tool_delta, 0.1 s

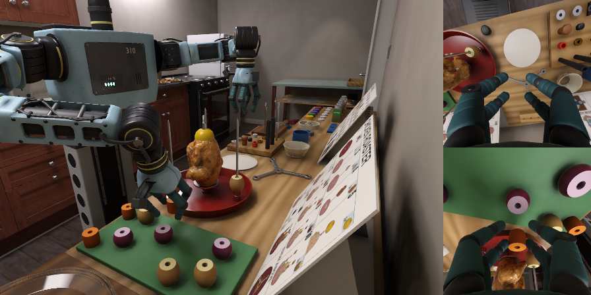R -123 325 507, 9 94 34, -97 1 23, 35, tips 18 -26 131, 19 26 131, -19 21 133, -19 -22 133. L 76 176 870, 0 100 0, 65 0 76, 27, tips 18 21 131, 19 -22 131, -19 -21 131, -19 21 131. Base. Camera 1197, -1 34 94, 100 2 0

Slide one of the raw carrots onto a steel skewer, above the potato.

R454478452500499499501t500500500i500500500m500496499r500504499 L500500500500500500499t500500500i500501500m500500500r500500500
